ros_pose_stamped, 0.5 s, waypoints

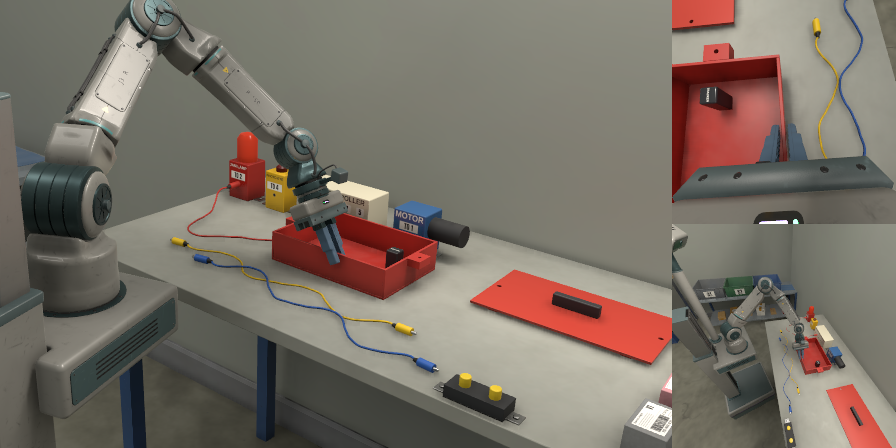R 454 -304 855, -13 -48 -87, -96 27 0, 11. Base. Camera -874 -802 1470, 87 33 -36, 37 -93 5
pose: {position: {x: 0.4535, y: -0.3043, z: 0.8551}, orientation: {x: 0.586, y: -0.769, z: 0.154, w: 0.205}}
gripper: {position: 0.0109}
base: {forward: 0.0000, left: 0.0000, turn_left: 0.000}

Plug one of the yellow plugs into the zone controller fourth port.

pose: {position: {x: 0.4439, y: -0.3045, z: 0.8559}, orientation: {x: 0.586, y: -0.768, z: 0.155, w: 0.205}}
gripper: {position: 0.0002}
